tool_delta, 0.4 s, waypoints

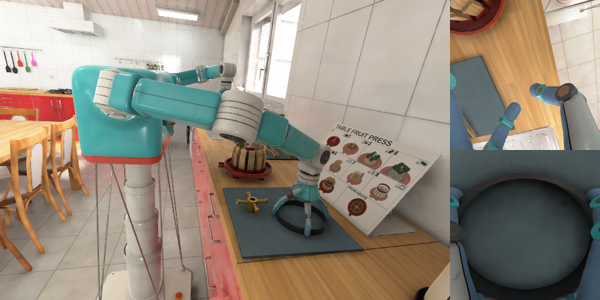R 273 397 569, 1 100 0, 10 0 99, 126, tips 0 -83 116, 83 0 116, 0 83 117, -83 0 116. L 9 173 1096, 0 100 0, -79 0 -61, 20, tips 0 17 123, 96 0 109, 0 -16 123, -96 0 109. Base. Camera 416, 3 32 95, 100 -8 0

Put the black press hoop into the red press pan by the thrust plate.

R502503461500500500500t500525509i459500510m500458510r538500510 L500500500500500500501t500500500i500500500m500499500r500500500 B500500500
